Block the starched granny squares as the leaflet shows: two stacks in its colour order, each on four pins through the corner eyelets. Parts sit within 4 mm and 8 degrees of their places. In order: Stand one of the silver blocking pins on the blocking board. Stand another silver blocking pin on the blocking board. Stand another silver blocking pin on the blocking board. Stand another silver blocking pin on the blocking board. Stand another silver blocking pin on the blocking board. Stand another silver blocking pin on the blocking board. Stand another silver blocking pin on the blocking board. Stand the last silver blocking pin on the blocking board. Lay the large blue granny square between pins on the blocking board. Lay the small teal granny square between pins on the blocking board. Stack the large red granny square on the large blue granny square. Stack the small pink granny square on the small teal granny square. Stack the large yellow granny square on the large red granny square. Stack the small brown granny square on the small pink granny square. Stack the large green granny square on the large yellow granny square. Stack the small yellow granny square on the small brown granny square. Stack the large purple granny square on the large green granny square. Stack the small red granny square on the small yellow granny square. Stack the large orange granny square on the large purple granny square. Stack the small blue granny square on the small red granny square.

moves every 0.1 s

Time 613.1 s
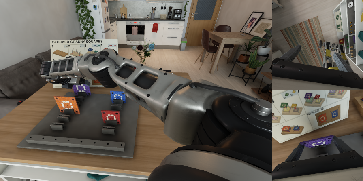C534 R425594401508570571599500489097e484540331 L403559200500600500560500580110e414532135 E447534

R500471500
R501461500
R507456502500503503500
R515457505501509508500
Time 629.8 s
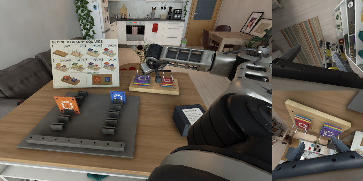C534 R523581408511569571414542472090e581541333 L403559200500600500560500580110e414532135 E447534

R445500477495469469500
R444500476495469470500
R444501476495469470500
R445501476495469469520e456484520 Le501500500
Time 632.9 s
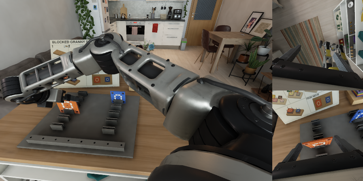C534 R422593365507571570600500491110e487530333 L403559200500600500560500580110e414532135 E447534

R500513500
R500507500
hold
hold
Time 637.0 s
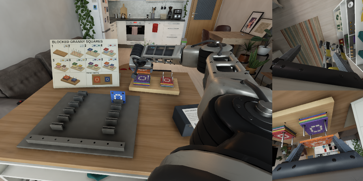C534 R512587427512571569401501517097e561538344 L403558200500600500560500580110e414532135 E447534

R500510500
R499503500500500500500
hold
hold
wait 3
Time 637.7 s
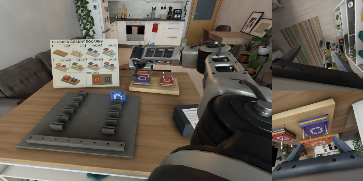C534 R512589427512571570401501517097e561539345 L403558200500600500560500580110e414532135 E447534

R500501500500500501500
R499503500
R500505499
R500507500
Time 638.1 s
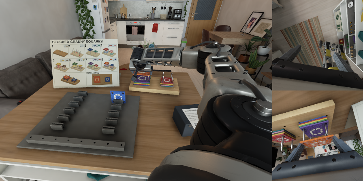C534 R512590427512571570401500517097e561539345 L403558200500600500560500580110e414532135 E447534

R500508500
R500509500
R500511500
R500513500
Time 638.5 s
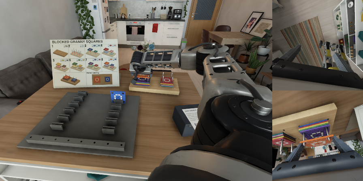C534 R511595427512571569401500517097e560540345 L403558200500600500560500580110e414532135 E447534

R500514500e498499502
R500514500
R500510500
R500506500
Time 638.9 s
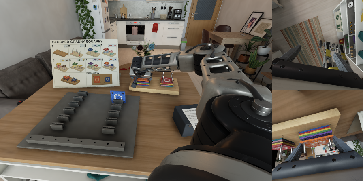C534 R512600427512571570401500517097e559540345 L403558200500600500560500580110e414532135 E447534

R500503500
hold
hold
hold
R500499500500500500513
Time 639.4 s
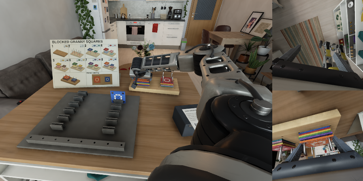C534 R511601427512571569401500517097e559540345 L403558200500600500560500580110e414532135 E447534

hold
hold
hold
hold
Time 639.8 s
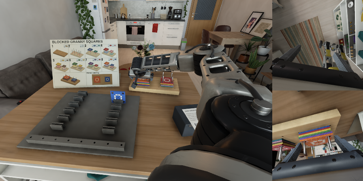C534 R511600427512571569401500517110e559540345 L403558200500600500560500580110e414532135 E447534

hold
R500494499
R500485498
R499472496
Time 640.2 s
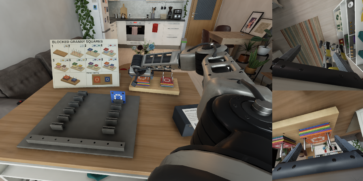C534 R512597426512571570401500517110e560539345 L403558200500600500560500580110e414532135 E447534

R497463493499498498500
R492468487497487488500
R487479482496475477500
R485489481496469470500
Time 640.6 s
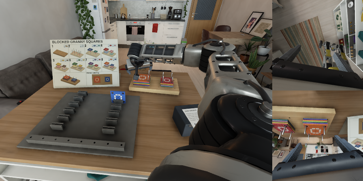C534 R507584420511571569403523491110e562537344 L403559200500600500560500580110e414532135 E447534

R486496481495467468500
R486501481495465467500
R485502482495465467480
R485503482495465467500e494495502
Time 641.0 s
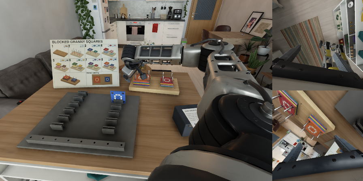C534 R501584412510571570443561445093e561537344 L403559200500600500560500580110e414532135 E447534

R485504481495465467500e493495502
R486504481496465466500e492496502
R486504482496465466500
R485503482496466467500
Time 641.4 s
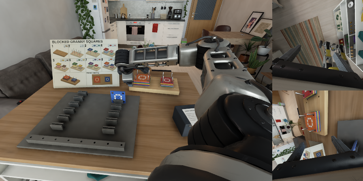C534 R495585405509571570504570429090e559535345 L403559200500600500560500580110e414532135 E447534

R485505481496466467500
R485505481496465467500
R485504482496465467500
R486504482496466466500
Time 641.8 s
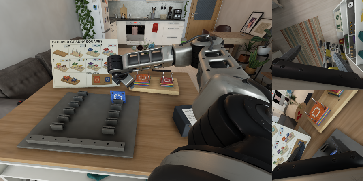C534 R488587395508570571576542450090e555534347 L403559200500600500560500580110e414532135 E447534

R485504481496466467500e486492503
R483505479497468469500
R483506478498473474500
R486507481498484484500
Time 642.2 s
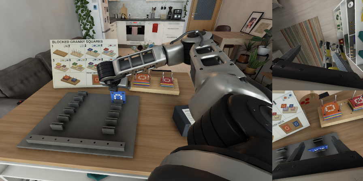C534 R481590386507570571599502489090e548531348 L403558200500600500560500580110e414532135 E447534

R490507487
R495505494
R498501498
hold
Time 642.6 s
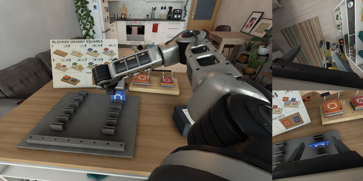C534 R479591384507570571600500491090e544531349 L403558200500600500560500580110e414532135 E447534

R500500500
hold
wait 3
R500505500500499500500
R500511500
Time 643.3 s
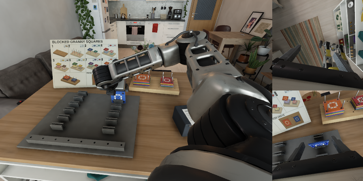C534 R479592384506570571600500491090e544531349 L403558200500600500560500580110e414532135 E447534

R501516500
R500519500
R500517500
R500513500
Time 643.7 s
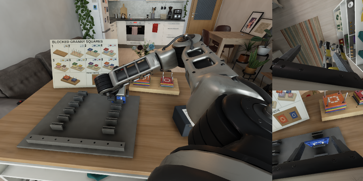C534 R479600384506570571600500491090e543534349 L403558200500600500560500580110e414532135 E447534

R500507500
hold
hold
R500499500499500500460
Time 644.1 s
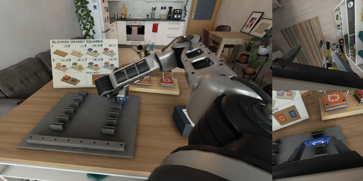C534 R479601384506571571600500491090e542534349 L403558200500600500560500580110e414532135 E447534

R500499500500500500460
R500500500500500500460
R500501499500500500490
R500500500500500500490
R500500500500500500490
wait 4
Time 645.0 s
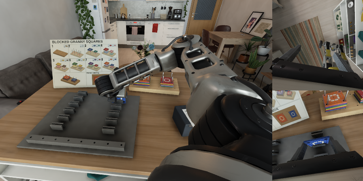C534 R479601384506571571600500491075e542534349 L403558200500600500560500580110e414532135 E447534

R500492500
R500483500
R500469500
R502459502500503503500e510486497
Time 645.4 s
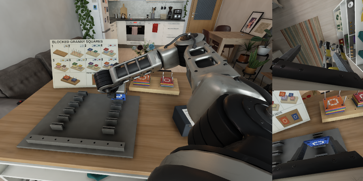C534 R479593384506571571600500491075e544532349 L403558200500600500560500580110e414532135 E447534

R511459506501513513500
R522465512502525523500
R531477517503532530500
R535488520504535533500
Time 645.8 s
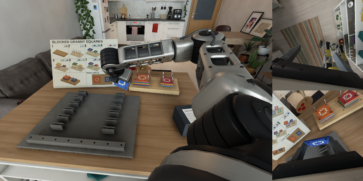C534 R488579388507571570587531461075e556531346 L403558200500600500560500580110e414532135 E447534

R537495521504536534500
R538499521504537535500
R538500521504537535500
R538500521504536535500
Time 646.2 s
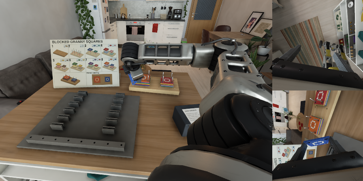C534 R504577397508571570528566430075e569537341 L403558200500600500560500580110e414532135 E447534

R538500521505536535500
R538500521505537535500
R538500520505537535500
R538500520505536534500
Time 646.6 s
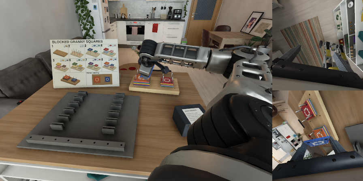C534 R519577406509571570461567437075e579541334 L403558200500600500560500580110e414532135 E447534

R538500521505536534500e514511487
R537500521505537535500e511513489
R537502521506537535500
R537506520506535533500
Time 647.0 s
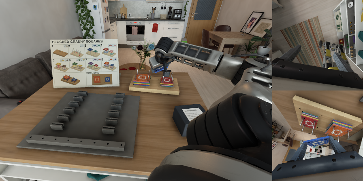C534 R536577415511571570408534479075e585545329 L403558200500600500560500580110e414532135 E447534

R535516518504527526500
R530524516503518517500
R519524510502509508500
R507519503
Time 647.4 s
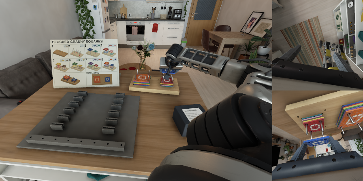C534 R550586423512571570401500516075e587547326 L403558200500600500560500580110e414532135 E447534

R500510500
R499503500500500500500
hold
hold
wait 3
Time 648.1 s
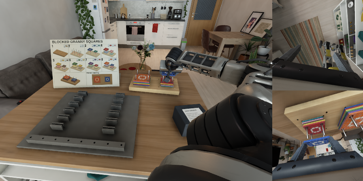C534 R550589423512571570401500516075e587547327 L403558200500600500560500580110e414532135 E447534

R500501500499500500500
R501503500
R501505500
R501507500
